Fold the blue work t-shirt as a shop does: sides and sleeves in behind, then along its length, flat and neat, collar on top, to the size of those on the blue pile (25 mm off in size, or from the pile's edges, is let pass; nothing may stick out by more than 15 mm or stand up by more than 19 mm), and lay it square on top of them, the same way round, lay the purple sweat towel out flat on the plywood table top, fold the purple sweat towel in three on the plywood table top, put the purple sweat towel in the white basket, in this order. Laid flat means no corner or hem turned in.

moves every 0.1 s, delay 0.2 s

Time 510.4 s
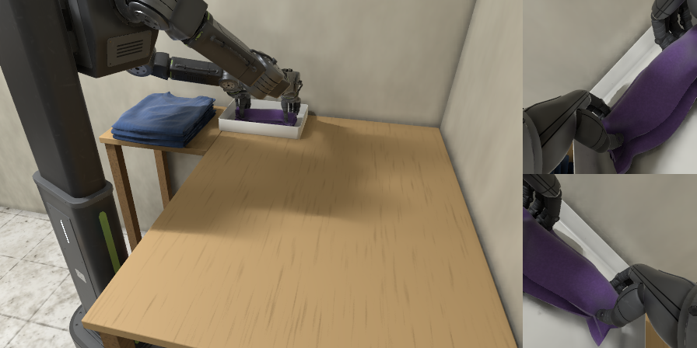C532 R525648576500600502520498598026t511519605i518558605m503558605r489558602l477560592e500579486 L485648586500600502467502406026t514479604i517441605m503441605r489442602l477441592e403586554

Rt501495500i500506500m501506500r500505500l500505500 Lt500508501i500494500m500494500r500496500l500495500
Rt501496500i500505500m500505500 Lt500508500l500497500
R499500499t501494500i500506500m500506500r500504500l500504500 L499501500t499509500i500494500m500494500r500496500l500496500
Ri500505500 Ll500497500
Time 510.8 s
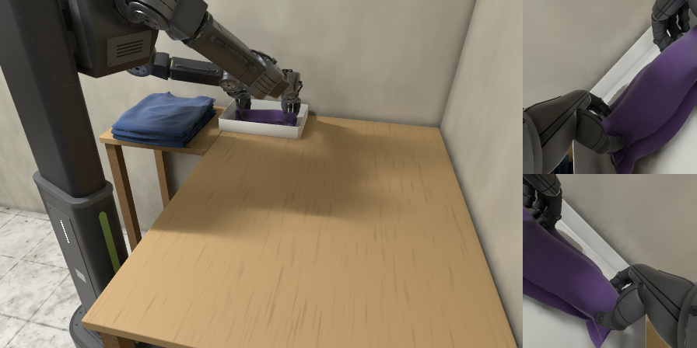C532 R525648576500600502520498598036t511515604i518564605m504564605r489562602l477564592e500579486 L485648586500600502467502406036t514484605i517436605m503436605r489438602l477436592e404586554

R499501499t501494500i500506500m499506500r500504500l500504500 Lt499508500i501494500m500495500r500496500l500496500
Lr500497500l500497500
Rt501494501i500505500m499506500r500505500l500504500 Lt499507500i501495500m500495500r500496500l500496500
Lt499506499r500497500l500497500
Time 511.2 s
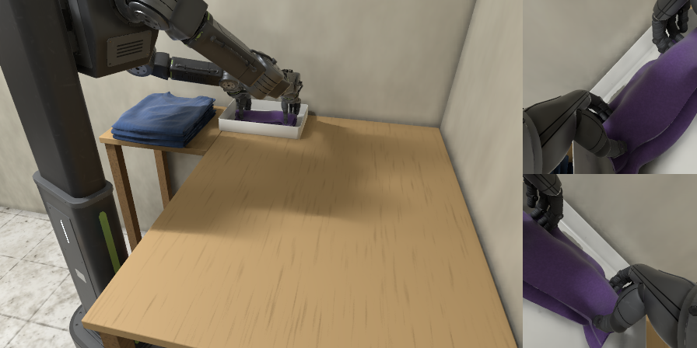C532 R525648576500600502520498598048t512509604i518570605m504570605r489567602l477568592e500579486 L485648586500600502467502406049t513491604i518430605m503430605r489433602l477432592e404586554

Rt500495500i500505500m500505500r500504500l500503500 Lt500507499i500495500m500495500r500496500
R498501500l500503500 Lt500505499r500497500l500498500
Rt500495500i500505500m500505500r500504500 L499501499t500506500i500495500m500495500r500495500l501497500
Rt500496500l500502499 Lt500504500i500497499
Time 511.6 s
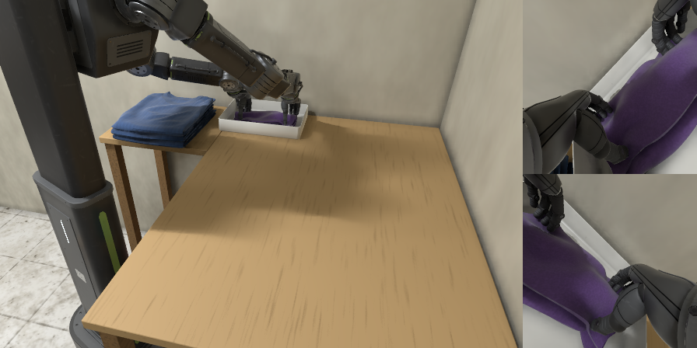C532 R525648576500600502520498598058t513504604i518575605m503575605r489571602l477573592e500579486 L485649586500600502467502406059t512497604i518425605m503425605r489429602l477428592e404586554

Rt500495500i500505500m500505500r500505500l500504499 Lt500505500i500496499m500495500r500496500l501497499
R499500499 Lr500497500l500497499
Rt500495499i500505499m500505500r500504500l500506498 Lt500505500i500496500m500495500r500496500l499495498
R499501499 L498501500i500499501
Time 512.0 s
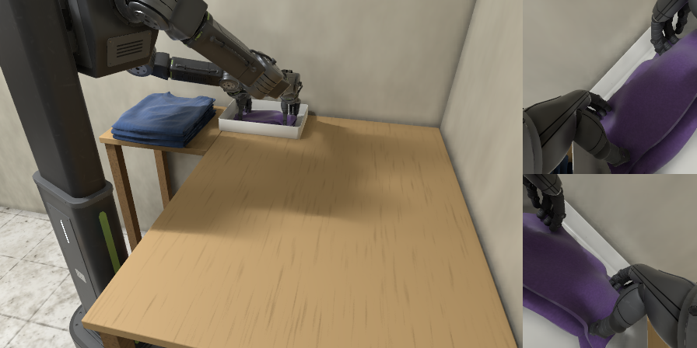C532 R525649576500600502520498598067t513500604i518579605m503579605r489576602l477575592e500579486 L485649586500600502467502406067t512500604i518421604m503421605r489425602l478425592e404586553

Rt500495499i501504499m500506500r501504500l500505498 Lt501506500i500498501m500495500r500496500l499495498
Lr500497500
Rt500495500i501504500m501506500r500505500l499503498 L499501499t501507499i499496500m500495500r500495500l500495498
Ri500503500 Ll500496498
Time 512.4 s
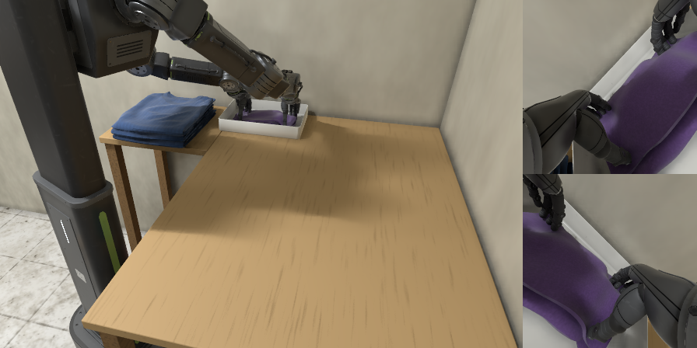C532 R525649576500600502520498598075t513496604i518583604m503583605r489580602l477581590e500579486 L485649586500600502467502406073t513503604i518419605m503417605r489420602l477421590e404586554

Lr500498500
Rt501499500i500499501m500501501r500501500 Lt500504499
R499501500t501498500i500501501m500502501r500502500l500505498 Lt500506498i500497499m500497500r500498500l500497498
Li501497499
Rt500496498i499502499m500504500r500504500l500506497 Lt500508498i501495499m500495500r500496500l499495498
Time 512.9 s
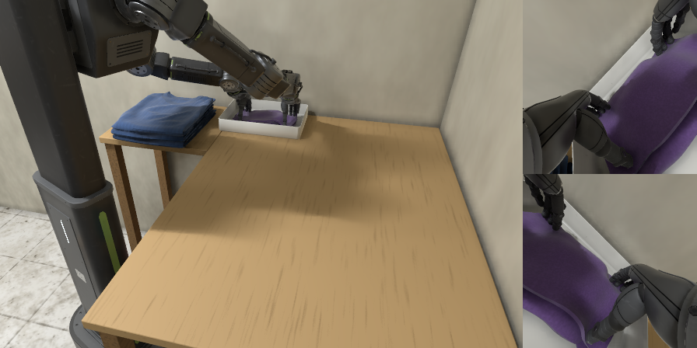C532 R525649576500600502520498598081t513492604i518587604m504587605r489583602l477580590e500579486 L485649586500600502467502406079t513506604i517416605m503414605r489417602l477418589e404586553

L499502499t500507498i501498500
Rm499503500
Rt501498499 L499501499t501503498i500502501
Rt501498499i500505498m499503500r500503500l499501499 Lt501504498i500499500m501496500r500497500l500498499
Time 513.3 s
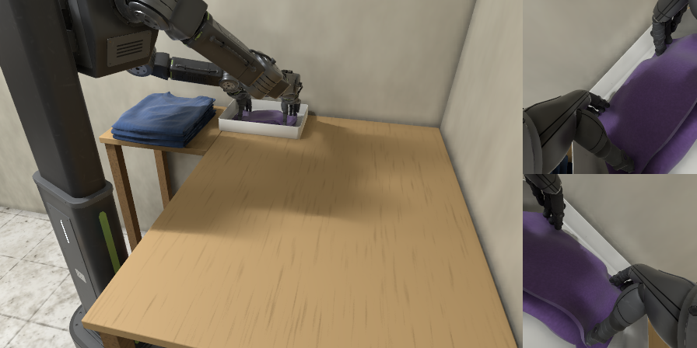C532 R525649576500600502520498598081t513490603i518586605m504589605r489587602l477586587e499579486 L485649586500600502467502406081t513511603i518411604m503411605r489413602l477415587e404586553

Lt501503498
Rt501500500i500506498 Lt501502499
R498501499t501502500m500502499 L499501499t501500499m500500499
Rt501503501 Li500498499
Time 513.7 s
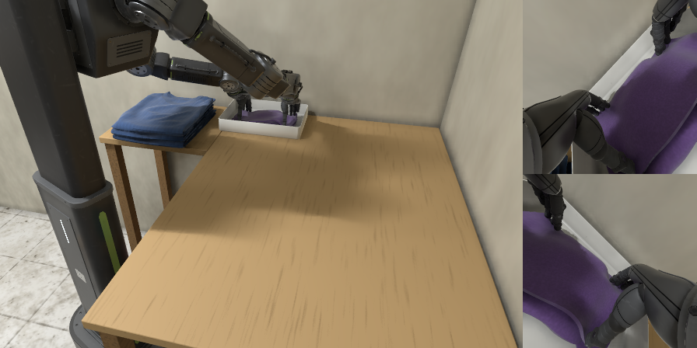C532 R525649576500600502520498598081t513489602i517587605m503590606r489589602l477586587e499579486 L485649586500600502467502406081t513513602i518412605m504408605r489410602l476412586e404586553

Rt501504501 Lt501499500m499501500
Rt500504502i500498501 L499501499t503499500i500497499m499502500
Rt500504501i500497501 Lt499498501m500503501
Rm500500501 Lt502498501i500496499
